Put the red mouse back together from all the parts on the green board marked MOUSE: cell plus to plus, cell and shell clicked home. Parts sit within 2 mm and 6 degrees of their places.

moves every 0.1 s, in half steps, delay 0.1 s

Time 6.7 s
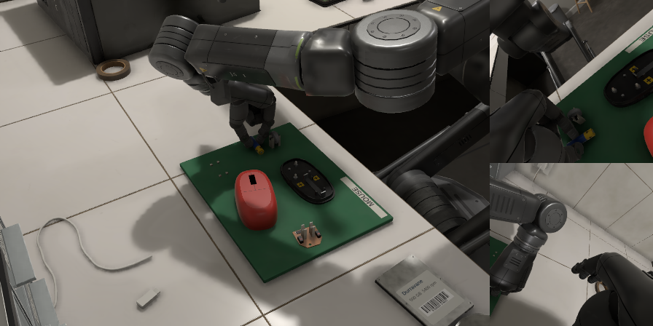C540 R502585457500600500404500471096t515488623i521606624m504606625r487607622l472604602e499542539 L500639428501600500410501457000t515463624i516443625m507456569r490460561l479461555e542580389

L500484500
L500464502t501494499m500500497r500499498l500499498
L502440502500498502500
L506428499498490500500e506464487
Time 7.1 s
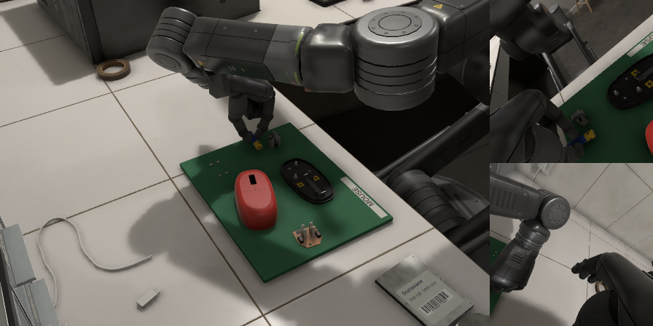C540 R502585457500600500404500471096t515488623i521606624m504606625r487607622l472604602e499542539 L499635428500600500410501457000t515463624i516444625m507456566r490459559l479460553e542579388

L511444492500470500500t501493498r499499499l500499500e519472472
L514470485500452500500e535488457
L516488479500442500500e548500449
L519496480500440500500e552504448
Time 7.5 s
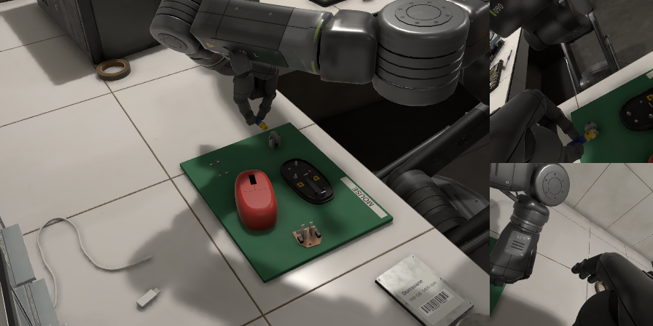C540 R502585457500600500404500471096t515488623i521606624m504606625r487607622l472604602e499542539 L501625426500600500423500436000t515463624i516444625m507456565r490458558l478459552e547574382

L519496482502438500500e558504449
L517498483502438500500e560504451
L517498483500438500500e561500454
L517500483500438500500e565500456
